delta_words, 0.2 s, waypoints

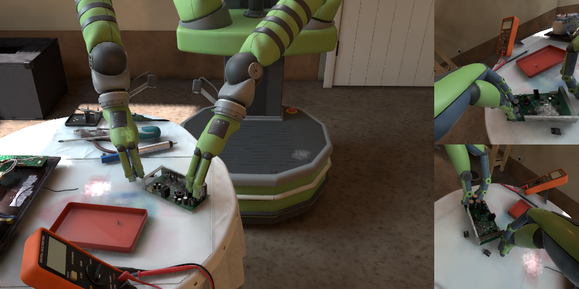R -190 578 832, 9 99 8, 11 7 -99, 0, tips 14 38 145, 24 45 144, 7 46 145. L -47 563 761, -24 97 -2, 26 8 96, 24, tips 15 -19 147, 24 -55 146, 6 -61 143. Camera 604, -1 52 85, 100 2 0

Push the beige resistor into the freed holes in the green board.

R left 1 up 1 near 1 tipaway 5 tipright 4t501507499i498495498m499496497 L down 3 close 16t506462497i493532483m500513494
